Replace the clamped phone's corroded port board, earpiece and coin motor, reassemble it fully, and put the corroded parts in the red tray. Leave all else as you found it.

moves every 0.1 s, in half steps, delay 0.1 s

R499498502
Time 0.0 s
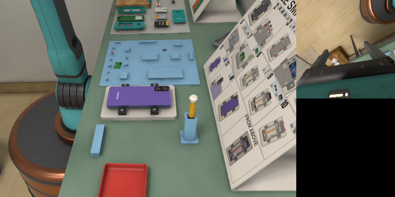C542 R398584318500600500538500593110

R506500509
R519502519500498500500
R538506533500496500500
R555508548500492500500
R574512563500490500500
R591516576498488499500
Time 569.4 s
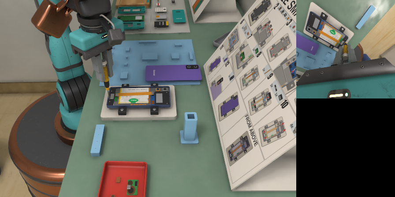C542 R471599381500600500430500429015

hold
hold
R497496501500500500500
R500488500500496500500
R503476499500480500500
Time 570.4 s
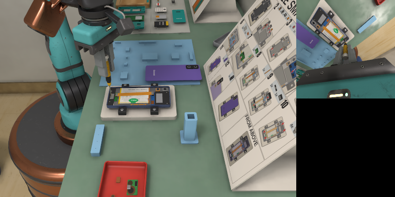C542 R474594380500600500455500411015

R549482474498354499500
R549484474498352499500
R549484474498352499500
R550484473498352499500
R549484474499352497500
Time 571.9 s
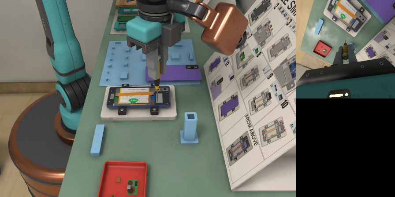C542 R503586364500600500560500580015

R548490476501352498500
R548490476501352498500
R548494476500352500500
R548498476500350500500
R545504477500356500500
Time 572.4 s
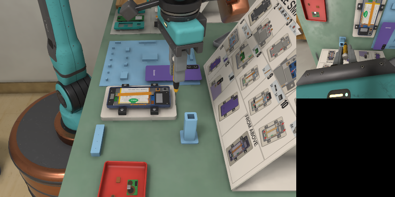C542 R512584359500600500466500594015

R535516482500378500500
R524528489500410500500
R512550496500446500500
R506568499
R502572501
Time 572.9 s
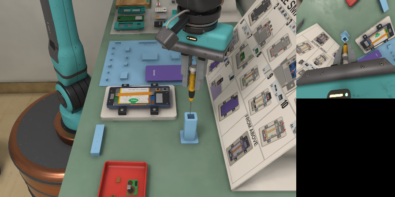C542 R519588355500600500410500545015

R501564503
R498556503
R498550503
R498540503
R499530502
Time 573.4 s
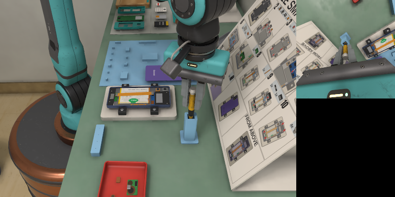C542 R519601355500600500409500541015

hold
R499508502500498500518
hold
hold
hold
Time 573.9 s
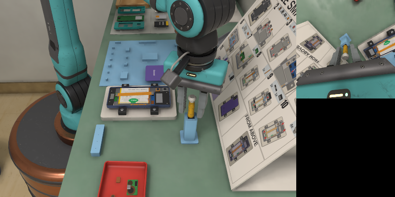C542 R519605355500600500408500540033

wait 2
R501464503
R501432503
R499404502
R498396503
R497412508500504500500
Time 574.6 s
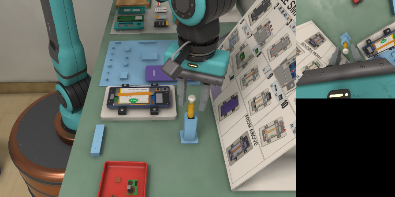C542 R519598355500600501408500540033

R498434515500508500500
R493466538500520500500
R488494564500530500500
R485518592498544499500
R482534611500554500540
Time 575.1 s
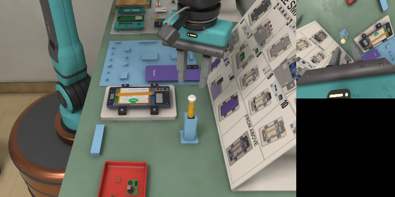C542 R519587359500600501412500547033

R481544625500562500540
R481550632500566500540
R480552636500568500524
R479552638500568500500
R478550637501568498500
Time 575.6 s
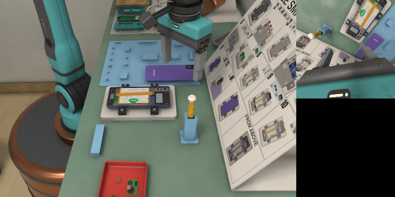C542 R515595382500600500437500578085

R478552637501568498500
R478554633501566498500
R480558622501564498500
R484564596501558498500
R489570566501550498500
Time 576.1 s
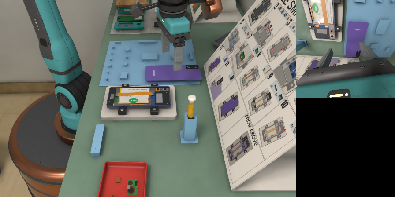C542 R512605408500600499477500597085

R494566536501536498500
R497556517501522498500
R497534505
hold
R497504501500502500500
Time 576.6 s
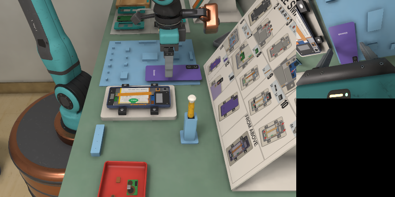C542 R510617416500600500501500600085

R499500502
hold
hold
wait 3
R497508501
R497518501
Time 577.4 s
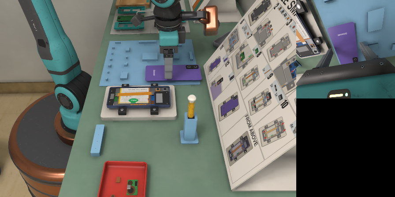C542 R510618416500600500502500600085

R497524501
R498522499
hold
R499506502
R499500502
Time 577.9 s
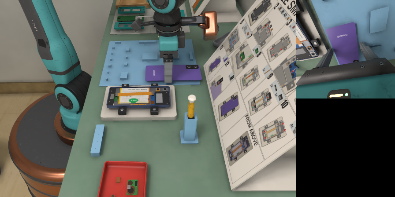C542 R510622416500600500502500600085

R499498502500500500489
hold
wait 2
R497498501500500500497
R497494501
R499488502
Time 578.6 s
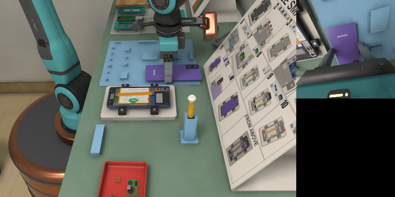C542 R510622416500600500502500600076

R499478502
R499472502
R497476501
hold
hold
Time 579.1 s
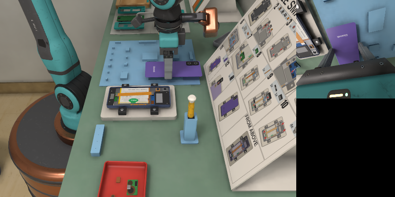C542 R510619416500600500502500600076

hold
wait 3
R497484498
R493472493
R478468475
R460474451
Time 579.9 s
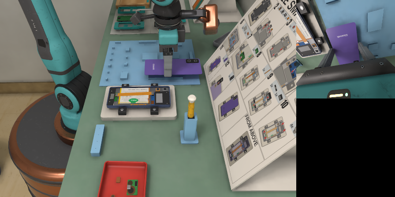C542 R510616415500600500502500600076

R440484427
R424492410
R415496399500500500500
R411498397
R417500403
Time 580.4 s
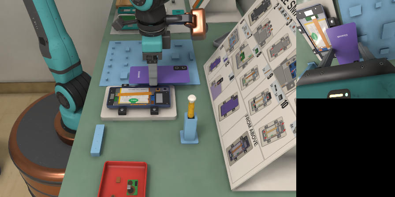C542 R498614401501600501502499600076

R427502417
R445510437
R463518458
R479516477
hold
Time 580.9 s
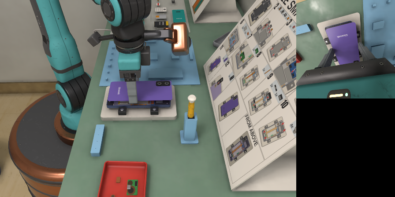C542 R487616387501600501502499600076

hold
R497500501
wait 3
R499500502
hold
R499502502
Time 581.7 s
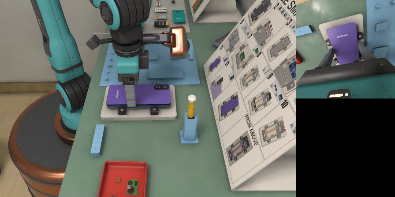C542 R486617386500600500502500600076

R497502501
R497502501
R498502499
hold
R499500502
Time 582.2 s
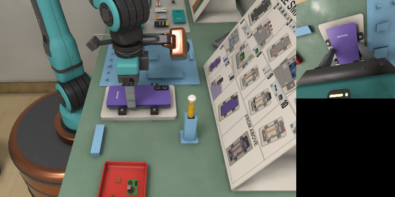C542 R486618386500600500502500600076

hold
hold
R499498502501500498507
hold
hold
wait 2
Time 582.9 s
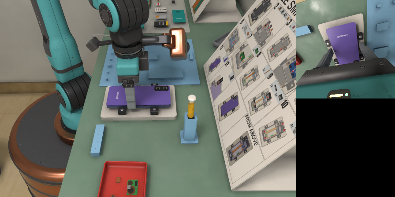C542 R486618386501600501502499600083

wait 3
R499492502
R502484501
R513482501
R526484500499502502500
R526490500
hold
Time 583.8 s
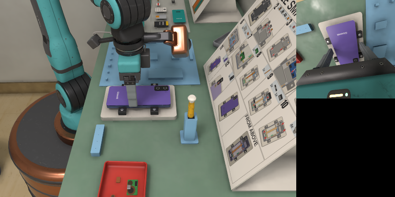C542 R488616386501600501502499600083

hold
R502496501498500499460
R499498502500500500460
R499498502500500500460
R497500501500500500460
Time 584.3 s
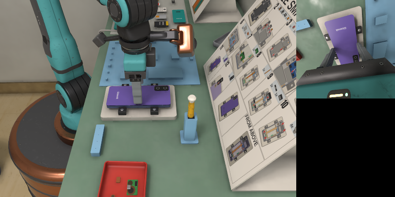C542 R490615386500600500502500600057

R499498502501500498461
hold
R499498502
hold
hold
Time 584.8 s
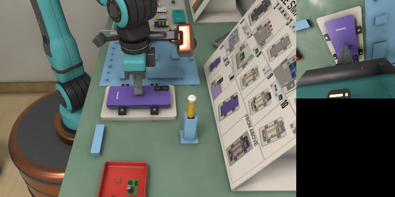C542 R490615386500600501502499600000

hold
R497500501
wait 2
R499500502
hold
R499504502
R499506502
R499506502
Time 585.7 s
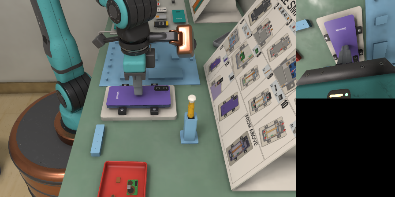C542 R490616386500600501502499600000

R499506502
R499510502
R499516502
R499520502
R499524502
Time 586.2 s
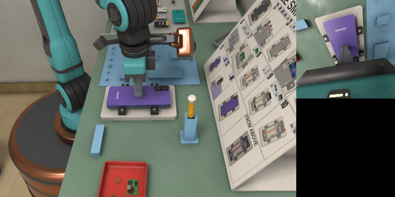C542 R490617386500600501502499600000

hold
R497524501
R497522501500500500500
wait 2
R499508502
R497492501
R497468501
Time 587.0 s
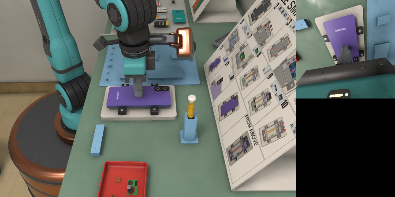C542 R490618386501600500502500600000

R497440501500500500540
R490406501500500500540
R482386498500500500540
R468376494500500500540
R456372491500500500524
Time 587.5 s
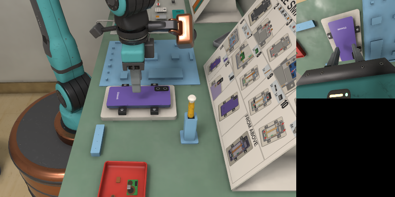C542 R489607386500600500502500600046

R447374490
R443380490
R447392490
R451408491
R462426493
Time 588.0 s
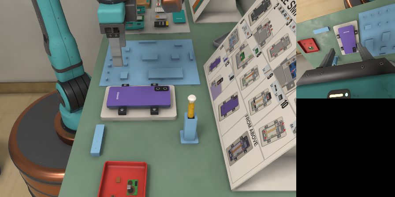C542 R480584384501600500502500600070

R470444495
R481464497
hold
hold
hold
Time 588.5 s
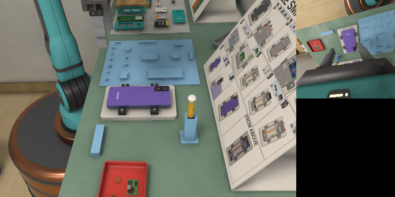C542 R475573382501600500502500600070

hold
hold
hold
hold
hold
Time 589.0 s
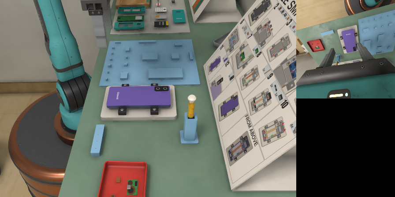C542 R475573382500600500502500600070

hold
hold
hold
hold
hold
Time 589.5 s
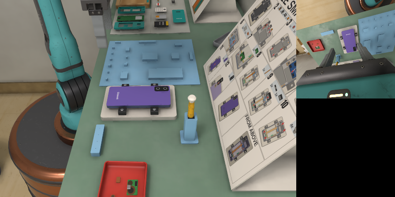C542 R475573382500600500502500600070

done
